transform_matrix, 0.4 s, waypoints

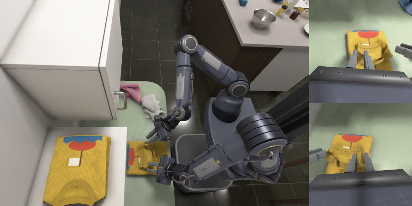R 513 33 891, 63 29 -72, 25 -95 -16, 18. L 511 167 887, 63 -29 -73, -24 -96 17, 16. Base. Camera 573 325 1735, -10 -51 -85, -100 4 9
right matrix: 0.735 0.254 0.629 0.513 0.085 -0.955 0.286 0.033 0.673 -0.157 -0.723 0.891; gripper: 0.018
left matrix: 0.742 -0.243 0.625 0.511 -0.073 -0.956 -0.285 0.167 0.667 0.166 -0.727 0.887; gripper: 0.016
base: 0.000 0.000 0.000

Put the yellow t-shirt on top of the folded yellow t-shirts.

right matrix: 0.863 0.153 0.481 0.532 0.034 -0.969 0.246 0.033 0.504 -0.196 -0.841 0.902; gripper: 0.012
left matrix: 0.861 -0.159 0.483 0.532 -0.036 -0.967 -0.254 0.168 0.507 0.201 -0.838 0.899; gripper: 0.013
